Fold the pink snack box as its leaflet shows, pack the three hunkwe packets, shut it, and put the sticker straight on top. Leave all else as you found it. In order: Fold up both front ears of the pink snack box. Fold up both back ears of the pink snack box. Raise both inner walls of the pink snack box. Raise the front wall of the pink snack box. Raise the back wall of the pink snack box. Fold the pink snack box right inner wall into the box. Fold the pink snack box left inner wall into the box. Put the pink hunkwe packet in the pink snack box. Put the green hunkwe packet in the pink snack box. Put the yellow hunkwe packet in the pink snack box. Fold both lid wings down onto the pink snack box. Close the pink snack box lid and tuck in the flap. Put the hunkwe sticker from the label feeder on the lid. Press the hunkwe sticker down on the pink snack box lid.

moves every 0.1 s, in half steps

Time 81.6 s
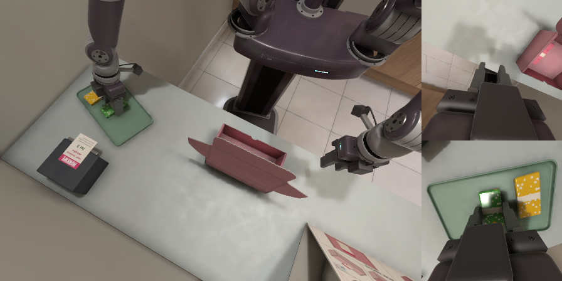C569 R429658341481597483434500575048e477545368 L591631287500600500402500520030e611523330

hold
R502496501500500500497
hold
R503498502500498500497
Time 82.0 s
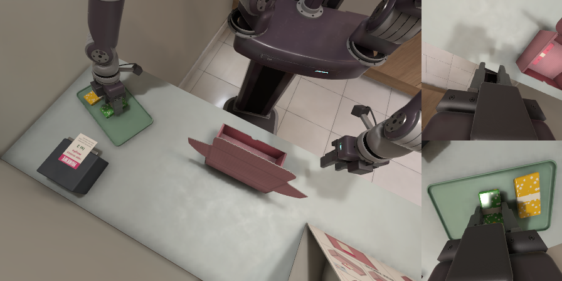C569 R429657341481597483434500575044e477545368 L591631287500600500402500520030e611523330

hold
R503498502500500500497
hold
R502498501500500500497
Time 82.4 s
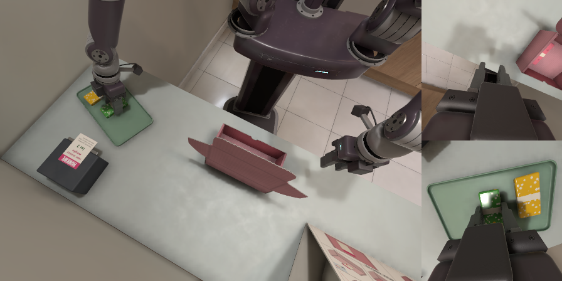C569 R429657341481597483434500575043e477545368 L591631287500600500402500520030e611523330

R505486503
R508466506500500500497
R512444511
R516428513
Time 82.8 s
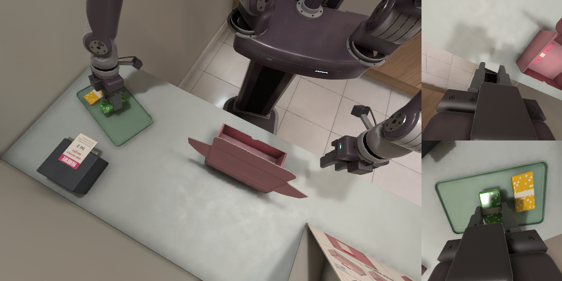C569 R431650342481597483434500575043e479540370 L591631287500600500402500520030e611523330

R532426507500498500500
R557434495500496500500
R581450480500494500500
R596468468500490500500
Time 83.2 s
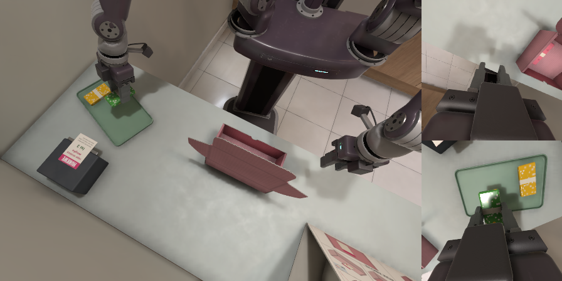C569 R443638340480596482431500572043e490529371 L591631287500600500402500520030e611523330

R602482463500490500500
R605488462499490497500
R606488460499490497500
R606488460499488497500
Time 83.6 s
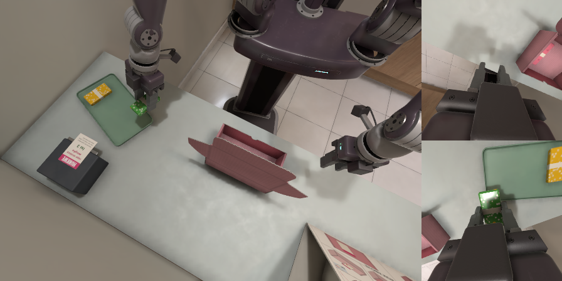C569 R464636332482597481426500567043e502522368 L591631287500600500402500520030e611523330

R606486460498488499500
R607486459498490499500
R607486459498490499500
R607488459501490498500
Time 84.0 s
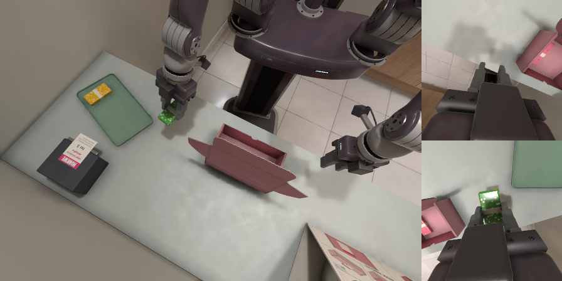C569 R485633324484596480421500562043e514518365 L591631287500600500402500520030e611523330

R607488459501488498500e556488482
R607488459498486499500e553490482
R608492457498486499500e552496484
R608496457499488497500e551504481
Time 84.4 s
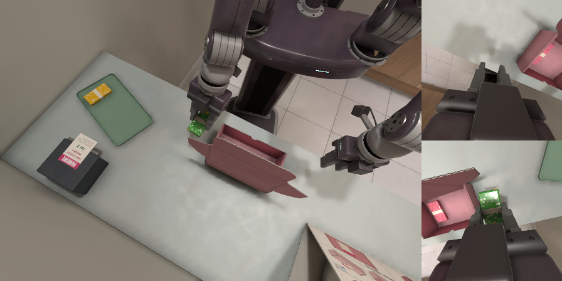C569 R503631317485597479417499555043e525516362 L591631287500600500402500520030e610522330

R604500452499490497500e548508475
R602504448499490497500e546512468
R597510445498490499500e543516461
R592514441498490499500
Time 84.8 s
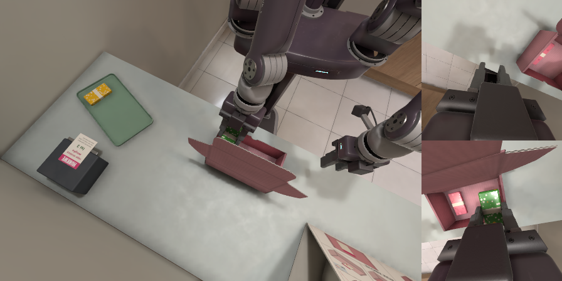C569 R526632304486597478413499549043e535518356 L591631287500600500402500520030e611523330

R580514445499492497500
R564512454499494497500
R543508471498496499500
R521502487
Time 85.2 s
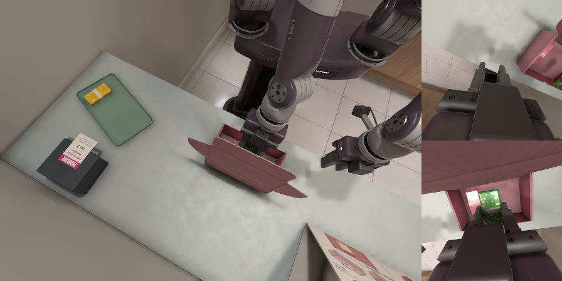C569 R537635296487597477411499546043e541522350 L591631287500600500402500520030e611522330

R507500497498498499500
hold
hold
R501498503
R499502502498500499496
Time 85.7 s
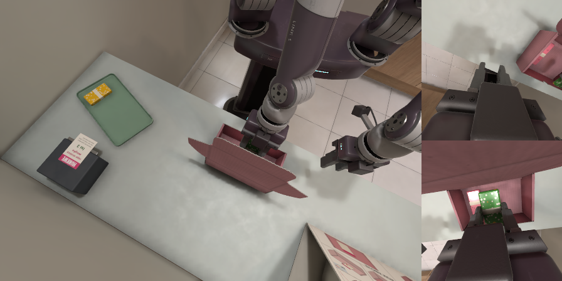C569 R537635296488597477411500545043e542523349 L591631287500600500402500520030e611522330

R496518495
R494540491
R496558492
R498566496500500500500
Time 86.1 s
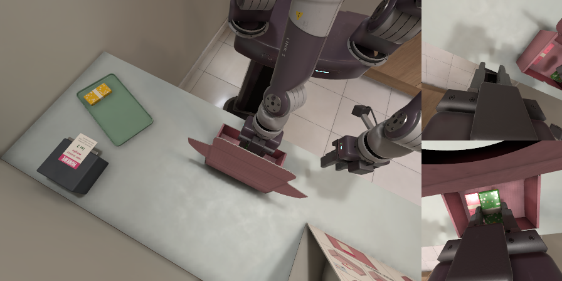C569 R536642294488597477411500545042e541528344 L591631287500600500402500520030e611523330

R500564500
R501554503
R502538504
R501526503
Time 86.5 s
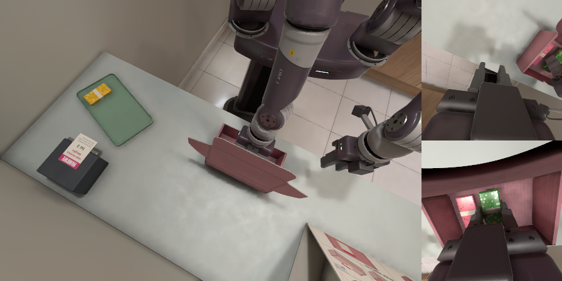C569 R536654294488597477411500545042e541537338 L591631287500600500402500520030e611522330

R501520503
R501520503500500500510
R501512503500500500507
hold
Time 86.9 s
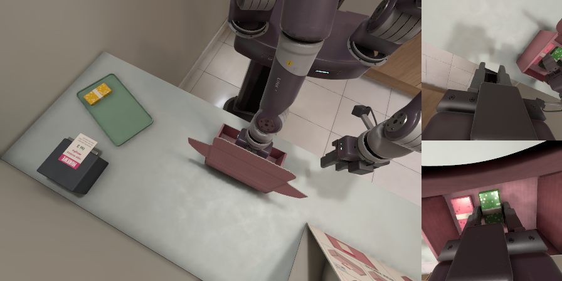C569 R536658294488597477411500545051e541540337 L591631287500600500402500520030e611522330

hold
hold
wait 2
R500476500
R500452500
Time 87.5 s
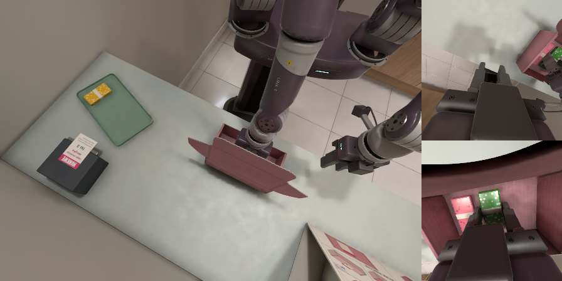C569 R536657294488597477411500545049e541539338 L591631287500600500402500520030e611522330

R501430503
R500420507500500500511
R491414518500502500500
R474418531
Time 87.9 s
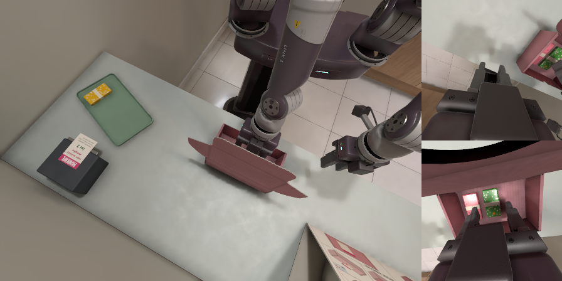C569 R536641295488597477411500546060e541526345 L591631287500600500402500520030e611522330

R451438551500504500500
R431462567500506500500
R419476574502508501500
R418478575502508501500
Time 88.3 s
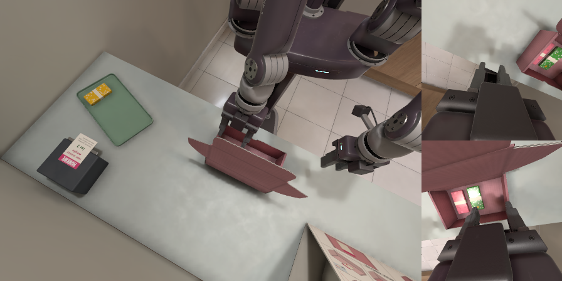C569 R523632307488596477413501549060e534518357 L591631287500600500402500520030e611523330

R418478575502506501500
R417480574502506501500
R412484571502506501500e467486550
R408488566502506501500e467494543
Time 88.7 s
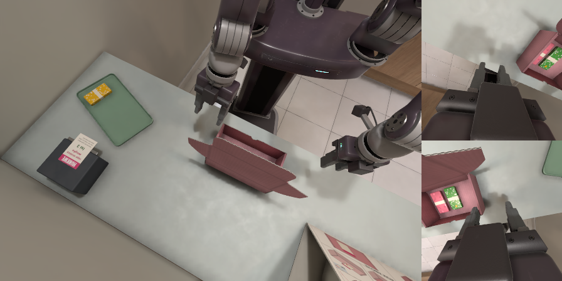C569 R506628322487597477415501552060e527513368 L591631287500600500402500520030e611523330

R402494560501508503500e462498532
R398498555501508503500e456502519
R394506550502508501500e447510510
R392512546502510501500e443516505
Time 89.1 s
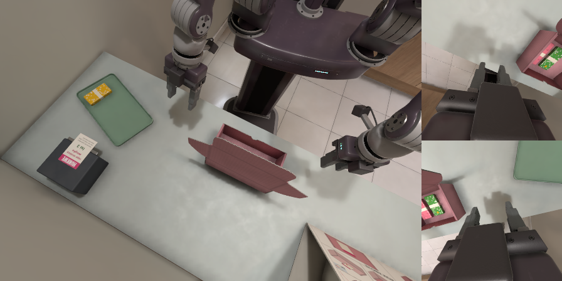C569 R486628332487597478417502556060e518514373 L591631287500600500402500520030e611523330

R393518544502510504500e442524504 Le500500500
R394518542502508504500
R396518544501508503500
R397518542502508501500
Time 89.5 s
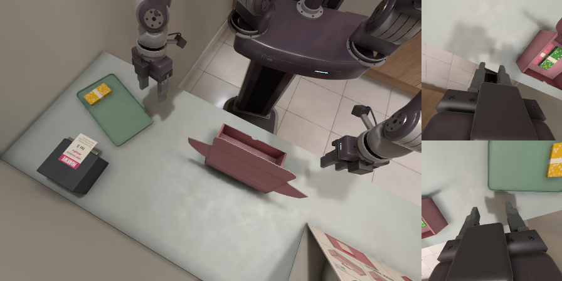C569 R467631339485597479420501560060e506519374 L591631287500600500402500520030e611523330

R396518541502508501500
R395518538501506503500
R397516539501506503500
R397516539501508503500
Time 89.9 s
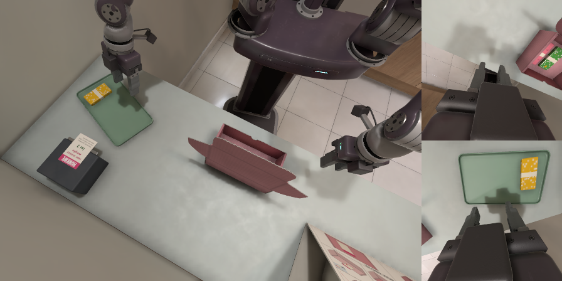C569 R443635347484597480423501564060e492526377 L591631287500600500402500520030e611523330

R397516539501508503500
R400516539501508503500
R410514534501506503500
R426510528501506503500
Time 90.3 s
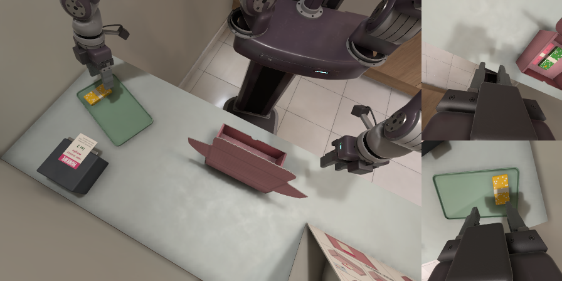C569 R423639354483597480427501568060e481535380 L591631287500600500402500520030e611523330

R456506519
hold
hold
hold
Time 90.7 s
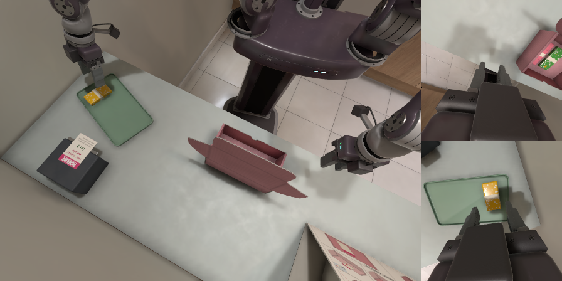C569 R417640356482597481428500569060e478538381 L591631287500600500402500520030e611523330

R497516498
R493538493
R489554491
R491558489
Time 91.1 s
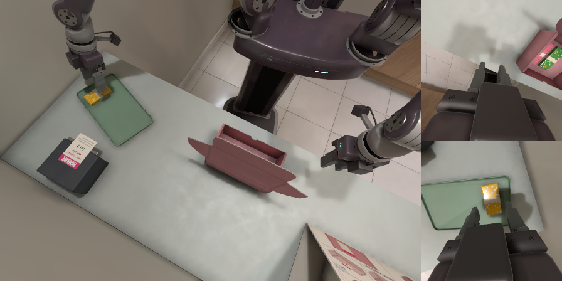C569 R416645355482597481428500569060e474544379 L591631287500600500402500520030e611523330

R494548491
R496534495
R498522496
R499518497
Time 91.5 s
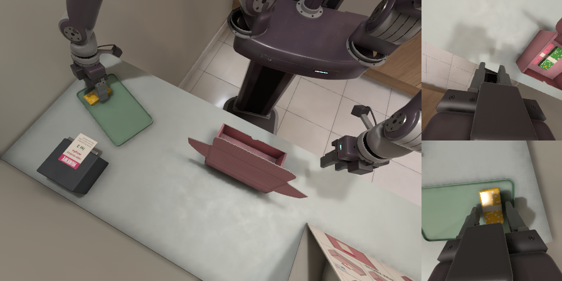C569 R414656353482597481428500569060e471550378 L591631287500600500402500520030e611523330

R500510500
R500502500
hold
R502496501500500500497
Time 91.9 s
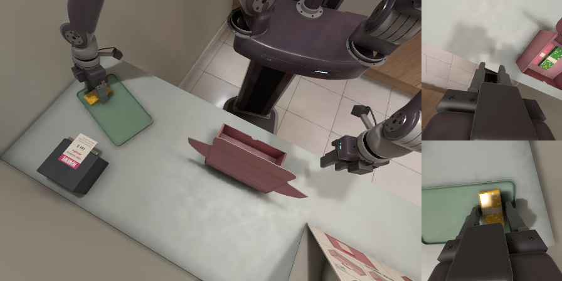C569 R413657353482596481428500569060e470552377 L591631287500600500402500520030e611523330

hold
R503498502500500500497
hold
R502498501500500500497
